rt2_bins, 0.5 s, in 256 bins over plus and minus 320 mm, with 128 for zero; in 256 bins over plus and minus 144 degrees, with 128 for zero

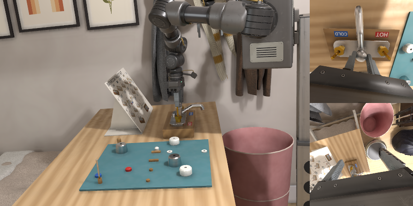R 380 -400 410, -1 0 -100, -97 -24 1, 110. L 468 -20 125, 0 0 -100, -2 100 0, 31. Base. Camera -57 1492 575, 38 -89 -26, -92 -37 -10

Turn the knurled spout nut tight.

0 128 128 128 128 128 128 0 128 128 128 128 128 128 149 128 128 128
